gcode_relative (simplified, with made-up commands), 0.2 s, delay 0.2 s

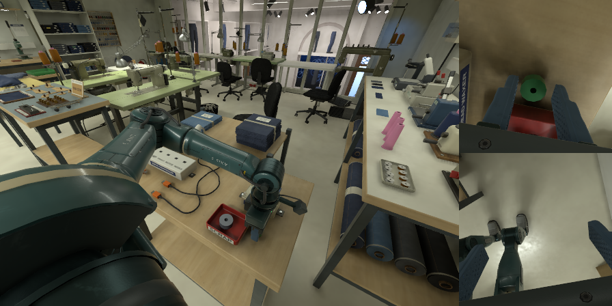R 378 -332 181, 0 0 -100, 0 -100 0, 110. L 368 194 26, -1 1 -100, -98 -20 1, 38. Base. Head 42 35. Camera 95 59 500, 61 55 -57, 67 -74 0

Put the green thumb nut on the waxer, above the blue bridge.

G4 P0
